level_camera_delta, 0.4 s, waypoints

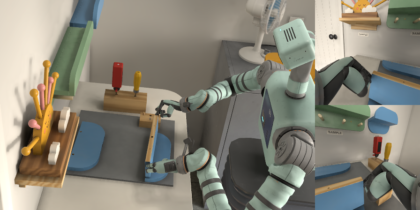R 112 1074 1448, -61 70 -37, -63 -14 77, 0, tips 18 37 67, 15 38 104, 5 37 62. L 86 1078 1158, -55 61 57, 78 12 62, 0, tips 18 -37 67, 14 -43 105, 5 -37 62. Base. Camera 1174, 6 57 82, 99 -11 0

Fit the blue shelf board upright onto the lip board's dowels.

R501501498500500500500t500500500i502492497m500500500 L500501506501501500500t501500501i503513495m500500500 B500500500
